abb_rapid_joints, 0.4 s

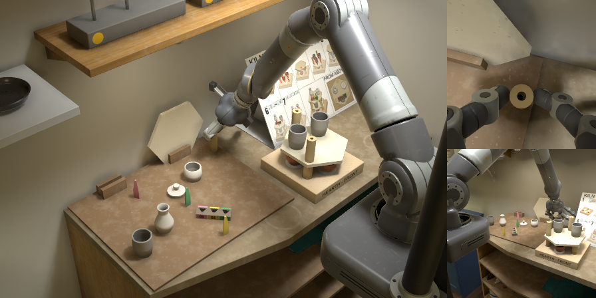R joints 18 48 7 96 56 12 5, 767 -102 80, 53 10 -84, 19 -98 0, 24, tips 0 -25 176, 30 122 159, 0 22 178, -30 122 160. Torso joints 856. Base. Camera -350 921 1163, 58 -55 -60, -69 -73 1
MoveAbsJ [18.1,48.3,6.5,96.5,55.7,11.8,5.0], vmax, fine, tool0;
g_MoveTo 24.4;
Set_thumb [0.0,-25.3,175.7];
Set_index [30.3,122.5,159.1];
Set_middle [0.0,22.4,177.8];
Set_ring [-30.3,121.9,159.6];
Set_torso [856.1];
Set_base [0.0,0.0,0.0];

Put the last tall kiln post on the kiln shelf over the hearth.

MoveAbsJ [17.1,47.2,5.3,96.8,55.1,12.9,5.8], vmax, fine, tool0;
g_MoveTo 5.5;
Set_thumb [0.0,-14.7,171.9];
Set_index [30.3,115.7,164.8];
Set_middle [0.0,5.5,171.9];
Set_ring [-30.3,115.6,164.7];
Set_base [-0.2,0.0,0.0];
